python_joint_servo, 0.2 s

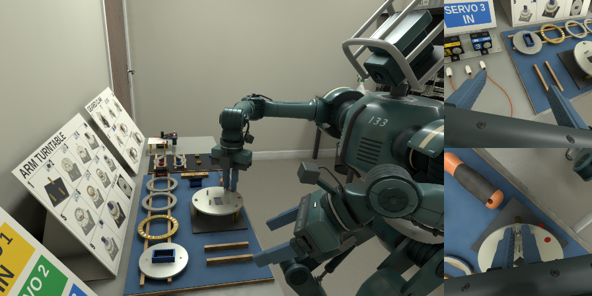R joints 89 20 -83 87 -91 96 -166, 481 -47 79, 0 0 -100, -80 59 0, 13. L joints 76 85 -66 119 -90 49 4, 490 309 170, 66 -39 -64, -51 -86 -1, 91. Torso joints 282. Base. Camera 650 693 495, -17 -92 -36, -98 17 3
right.servo_j([1.555, 0.345, -1.456, 1.523, -1.587, 1.676, -2.901])
right.gripper.move(0.013)
left.servo_j([1.329, 1.488, -1.158, 2.072, -1.562, 0.862, 0.064])
left.gripper.move(0.091)
torso.move(0.282)
base.move(0.000, 0.000, 0.000)

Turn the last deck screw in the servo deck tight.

right.servo_j([1.555, 0.345, -1.456, 1.523, -1.587, 1.676, -2.900])
right.gripper.move(0.000)
